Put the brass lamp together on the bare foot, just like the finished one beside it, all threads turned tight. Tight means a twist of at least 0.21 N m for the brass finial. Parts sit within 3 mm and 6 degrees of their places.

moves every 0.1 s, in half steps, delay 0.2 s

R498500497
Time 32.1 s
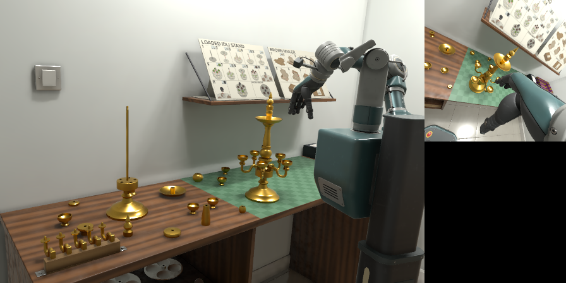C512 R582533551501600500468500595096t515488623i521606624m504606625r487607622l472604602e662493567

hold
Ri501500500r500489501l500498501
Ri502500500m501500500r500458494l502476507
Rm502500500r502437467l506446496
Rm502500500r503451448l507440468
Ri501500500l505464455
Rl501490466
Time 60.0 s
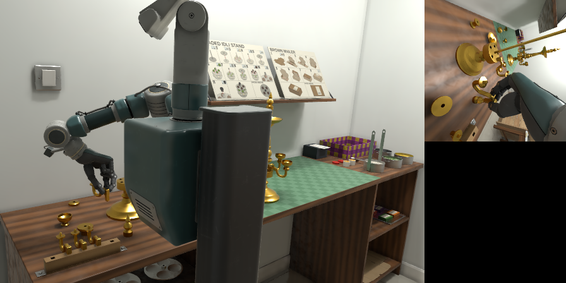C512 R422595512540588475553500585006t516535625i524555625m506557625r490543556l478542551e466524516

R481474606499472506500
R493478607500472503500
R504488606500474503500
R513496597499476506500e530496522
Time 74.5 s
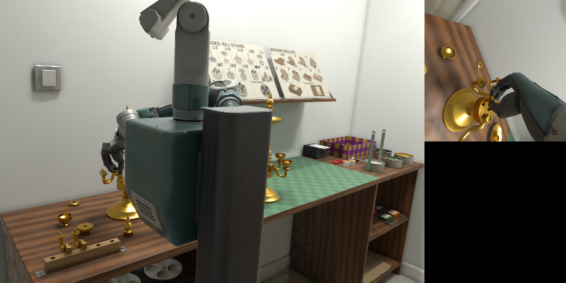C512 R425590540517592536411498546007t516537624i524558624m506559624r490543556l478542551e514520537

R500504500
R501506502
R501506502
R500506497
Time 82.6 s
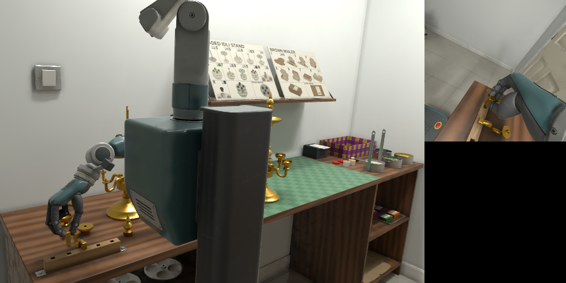C512 R412609461512597478422495437007t516536623i523559624m507558624r490541556l478541551e489543534

R507478505503504500500e511476504
R515456516503508500500e529460511
R528438536501510502500e555456518
R540434555501512502500
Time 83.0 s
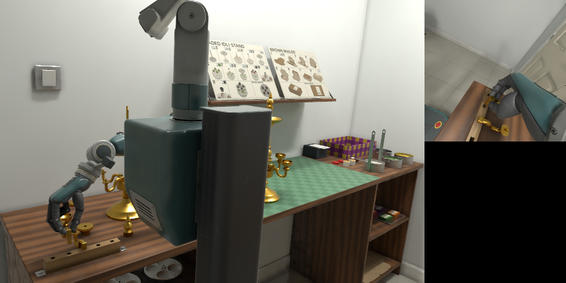C512 R413606463511597478421495439007t516536623i523559624m507558624r490542556l478541551e489541534

R549434569502512503500
R552440573501510502500
R552448579503508500500e598488512
R551454582503508500500i499492498m499492496r500501500e596492506
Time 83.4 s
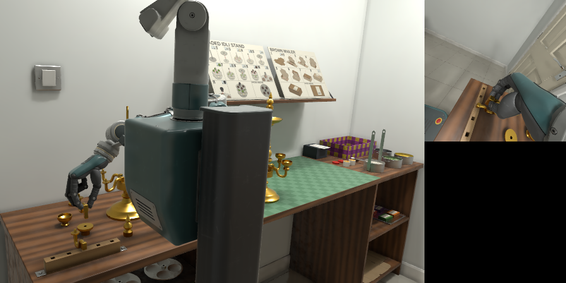C512 R422593475507597478416494446007t516536623i523559624m507558624r490542556l478541551e505532538

R549458586503508500500e592498501
R551462587501508502500e589504496
R549468589500508500500e581506493
R547472593503508500500
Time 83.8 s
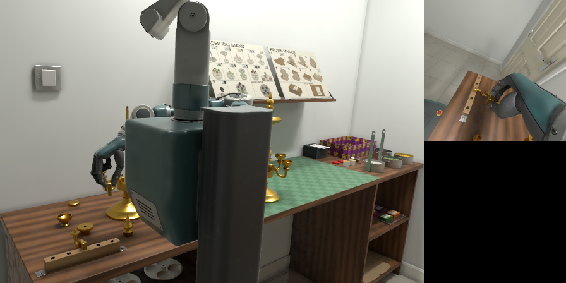C512 R433584493505598479413494451007t516537623i523560625m506558624r490543556l478541551e526531539

R544476595503508500500
R543480596503508500500
R538486597503508500500e543506489
R533490601503510500500e529506492
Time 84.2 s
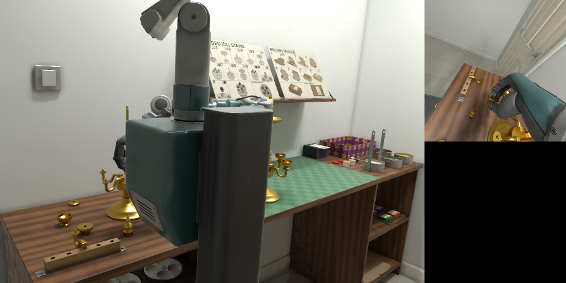C512 R443578513503598479410493456007t516537623i523560625m506558624r490543556l478541551e542533538

R525496603503512500500e519508495
R517502603503512500500e504504499
R505510603503514500500
R489516600504516502500
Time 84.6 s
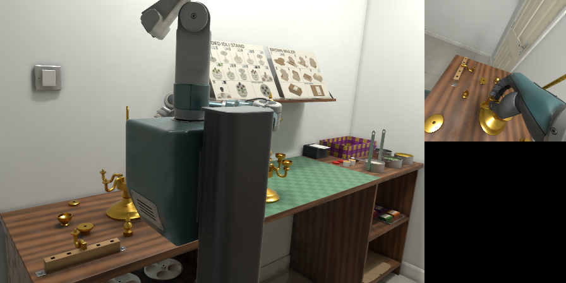C512 R450577535501598480407493463007t516537623i523560625m506558624r490543556l478541551e549534536

R464526590504522502500
R440530573507524502500
R423536545507526502500e441506513
R420536517507526502500e445502510
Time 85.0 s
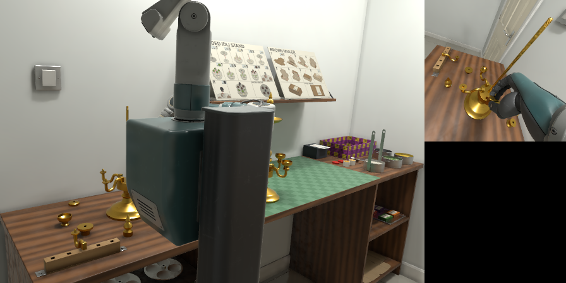C512 R446581556497598482403493476007t516537623i523560625m506558624r490543556l478541551e544536537

R440530498504522502500e464498506
R467524490504514502500t501517494e484504502
R487514490504508502500
R495508491
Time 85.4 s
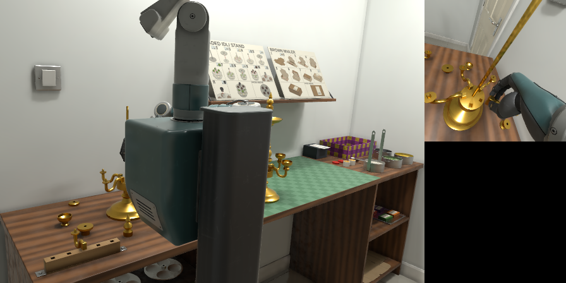C512 R432589561494599486401493491007t516537623i523560625m506558624r490543556l478541551e533537539

hold
hold
hold
hold
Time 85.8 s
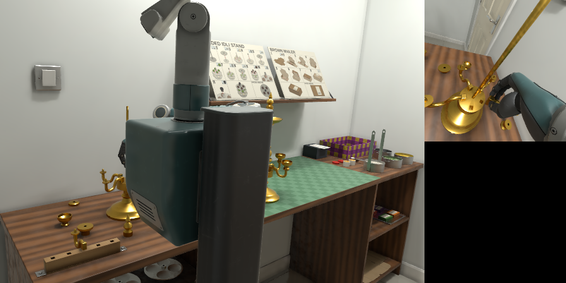C512 R431591560493599487401492493007t515537624i523560625m506558624r490543556l478541551e533537539

hold
hold
R499496496
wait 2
R500498497
hold
R503502488498502501500
R504506479497502502500
R504508479
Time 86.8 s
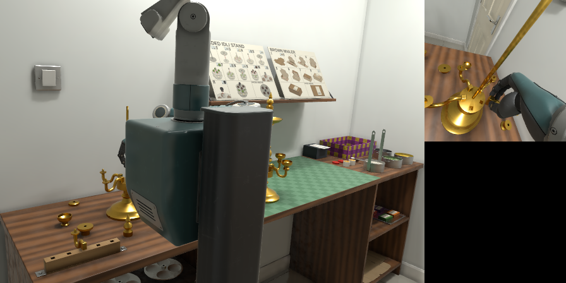C512 R431590560493599487401492493007t515537624i523560625m506558624r490543556l478541551e533537539

R500504487
R499504493
R498504497
R497506500
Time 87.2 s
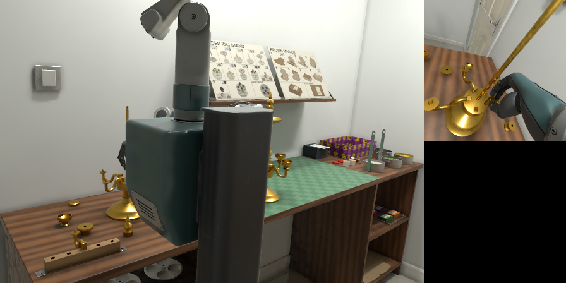C512 R431592557492599486401491494007t515537624i523560625m506558624r490543556l478541551e535538539

R496506498
R499506496
R502506496
hold
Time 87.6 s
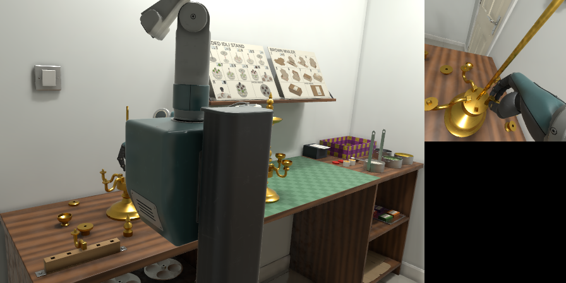C512 R431593557492599485401491494007t515537624i523560625m506558624r490543556l478541551e535539539

R500500497
hold
hold
hold
R500506497
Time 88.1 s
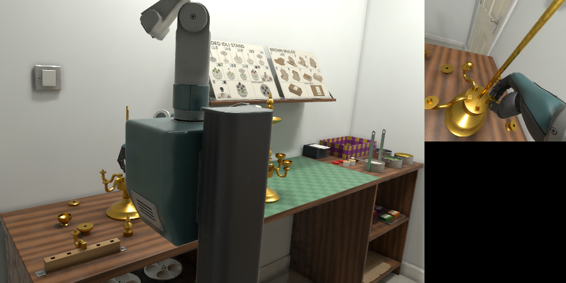C512 R431594557492599485401491494007t515537624i523560625m506558624r490543556l478541551e535539539

R500512497
R499516498
R498514497
R499510496
R500502497500500500500
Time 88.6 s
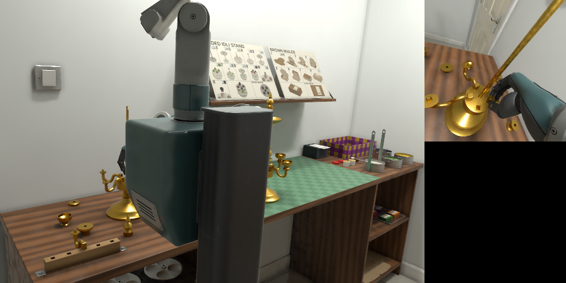C512 R431597557492599486401491494007t515537624i523560625m506558624r490543556l478541551e535540539

hold
hold
Rt500508497i500496498m500496498
Rt500501500i500500501m500499500
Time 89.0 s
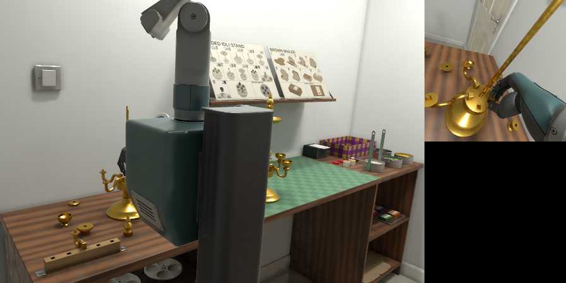C512 R431598557492599485401491494008t515536624i523560625m506558624r490543556l478541551e534541540

Rt500499500i500501500m500501500
Rt500499500i500501500m500502500
Rt500498500i500502500m500502500
Rt500498500i500503500m500503500
Rt500497500i500503500m500503500
Rt500496500m500503500r500499502l500499501
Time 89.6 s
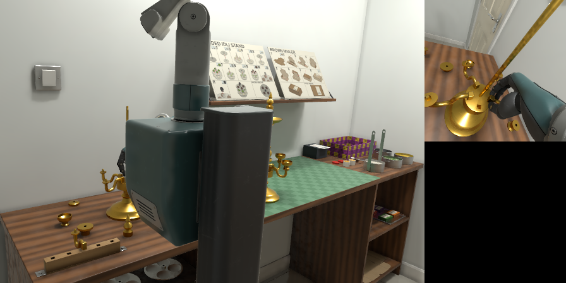C512 R431598557492599485401491494012t515534624i523562625m506561625r490543556l478541551e534541540

Rr501497503l501497503
Rt500497500i500501500m500502500r500498506l501498505
R499496496r500499504
R500492497r500500503l500499503
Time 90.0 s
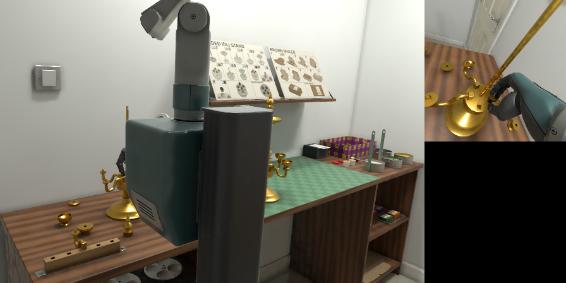C512 R431598557492599485401491494019t515530624i523564625m506564625r490541558l478540553e535541540

R500480503r500500502l500500502
R499462511r500500502e493484501
R504444518500496500500t500500501r500500502l501500502e493482501
R514434522499490498500r500500502l501500502e494480499
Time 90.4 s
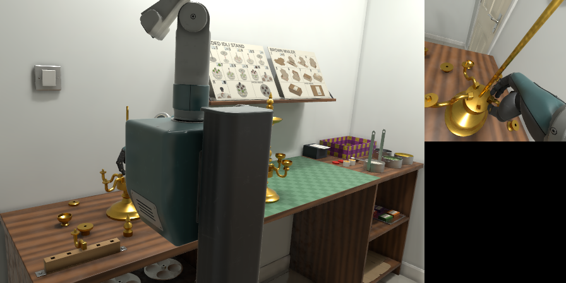C512 R431596557492599485401491494022t515529624i523565625m506565625r490540563l478538557e535541539

R540440512497482500500r500500502
R568450490496476498500
R583464463496474498500
R579480435498476497500
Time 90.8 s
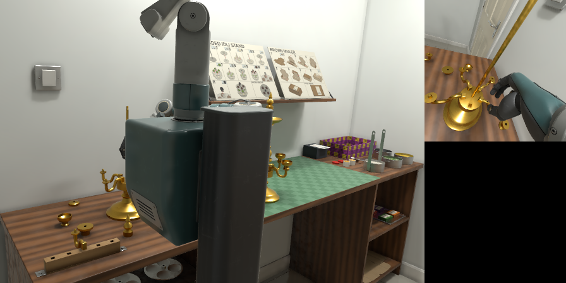C512 R435584561493598484401491488022t515528625i523565625m506565625r490540566l479538560e535536539

R559496413498478497500e554498485
R532508398498480497500
R506518391498482497500
R488524390498486497500
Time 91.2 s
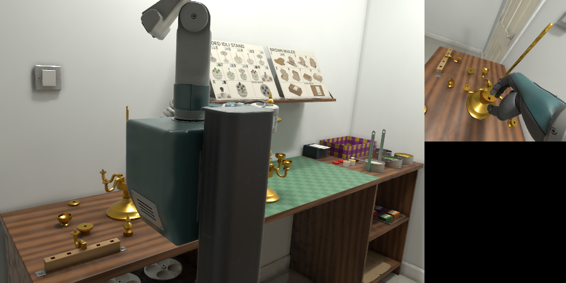C512 R451580550498598481405492471022t515529625i523565625m506565625r490540566l479539560e548536536

R474528396498488497500
R465530398498488497500e467500510
R458534401497488500500e459496512
R452534403497490500500e450502514
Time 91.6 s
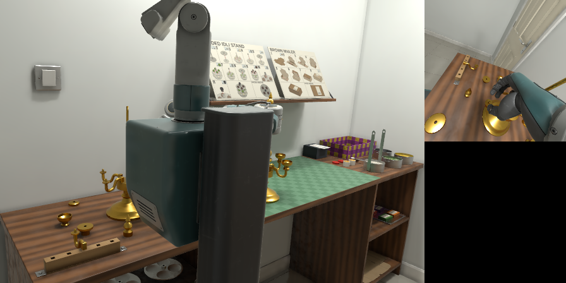C512 R449584528502598479408494461022t515529625i523565625m506565625r490540566l479539560e549537536

R452536406499490498500e440508514
R448536408499490498500e429506513
R447540410499490498500e422508511
R445540411499490498500e414512507
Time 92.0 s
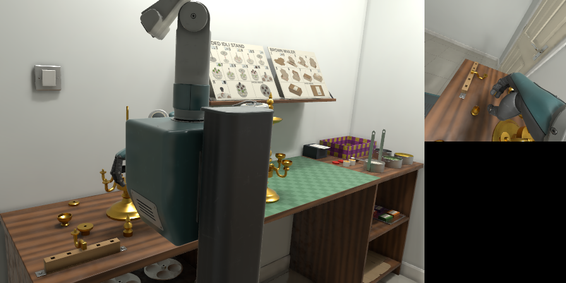C512 R440591508505598478412494453022t515529625i523565625m506565625r490540566l479539560e538537539

R445542411499488498500e407514502
R446544412497488500500e408516496
R447546417498490501500
R454548422500490500500
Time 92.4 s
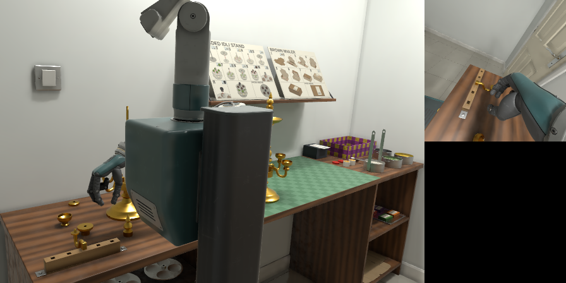C512 R428600490509597478416495446022t515529625i523565625m506565625r490540566l479539560e519539540

R463542437500490500500
R477532457500494500500
R490520475500496500500
R499510488500498500500
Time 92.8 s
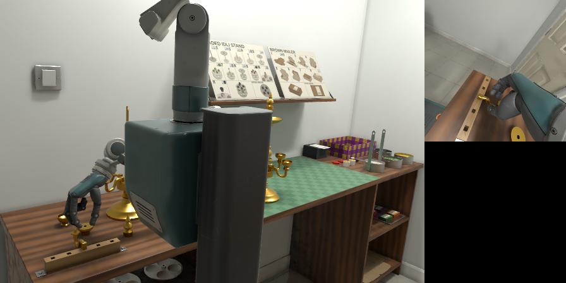C512 R418610474511597478420495440022t515529625i523565625m506565625r490540566l479539560e501543538

R501506494
R500502497
hold
hold
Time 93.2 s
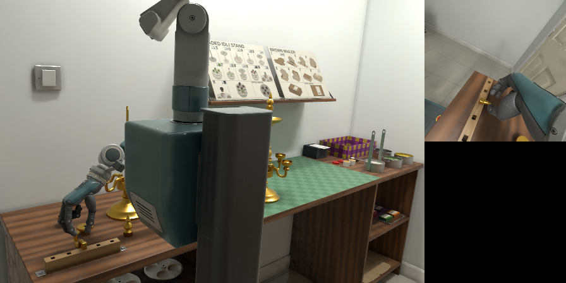C512 R417613471511597478421495438022t515529625i523565625m506565625r490540566l479539560e498545537

R509508488500498500500
R516518478t500503500i500497500m500498501
R516526478500498500500t500504499i500499500m500499500e496506498
R510526484t501511497i500495499m500496499r500500498l500501498
R505522491t500502500i500499500m500499500r499500500l500501500
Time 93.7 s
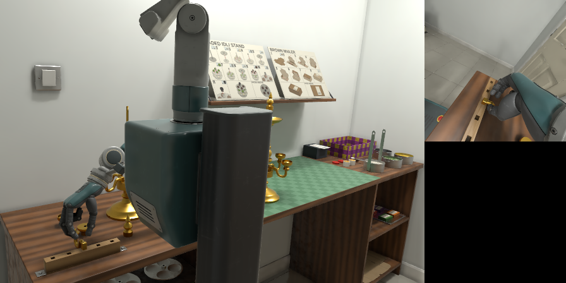C512 R419615469512597478422495438021t515529625i523565625m506565625r490540566l479539560e498546537

R502514493t500505499i500497499m500497499r500500499l500500499
R499506496t500505498i500498499r500501498l500500498
R499502498t500497500i500501500m500500501r500500501l500500501
Rt500495501m500501501
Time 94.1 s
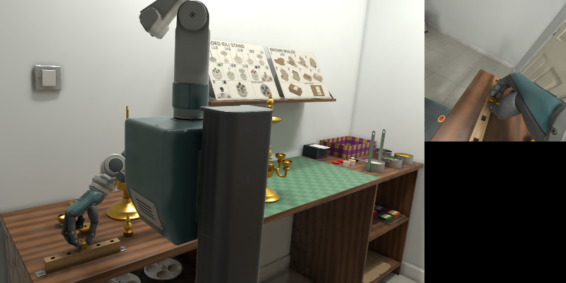C512 R420619467512597478422495437013t515534624i523561625m506562625r490540565l479539559e497547536

Ri500503501m500499501
Rm500495500
hold
Rm500495500
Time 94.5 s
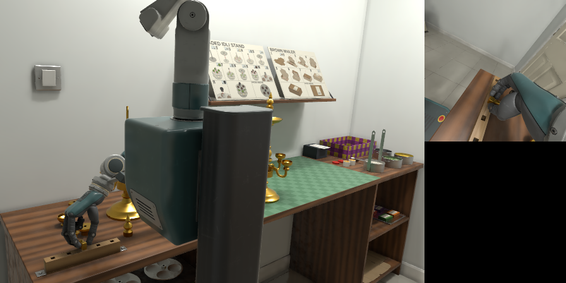C512 R420620467512597478422495437016t515531624i523563625m506562625r490540566l478539560e497548536

Rt500501500i500499500m500499500
Rt501509498i500495499m500496498r500500499l501500499
Rt501517495i499492498m499493496r500500497l501500497
Rt502520493i499491497m499490495
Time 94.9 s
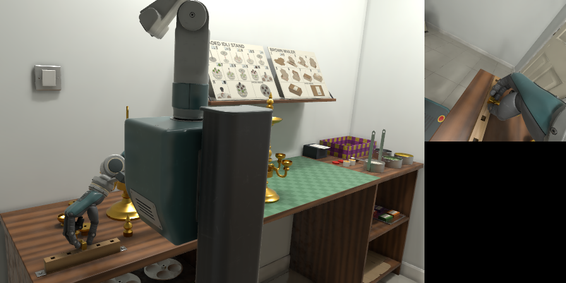C512 R420620467511597478422495437014t515531624i524563625m506558626r490540566l478539560e497548536

R500498497r500500497l501500497
R500488497i499492497m499488494r500500497
R499476496r500500497l500500498
R499462496r500500497l500500498
